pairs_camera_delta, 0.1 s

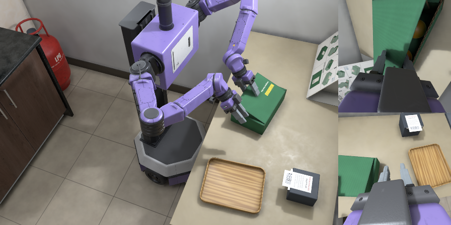R 325 22 1543, 64 71 29, -39 62 -67, 31. L 406 -95 1724, 54 72 43, -64 1 77, 46. Base. Camera 2251, -7 -60 -79

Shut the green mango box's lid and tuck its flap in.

R: position x=+0 y=+1 z=+0 rotation rx=+0.0 ry=+0.1 rz=+0.0 | L: position x=-2 y=-1 z=+2 rotation rx=+6.5 ry=-8.4 rz=+5.8 grip=+5 | base forward=+0 left=+0 turn_left=+0.0
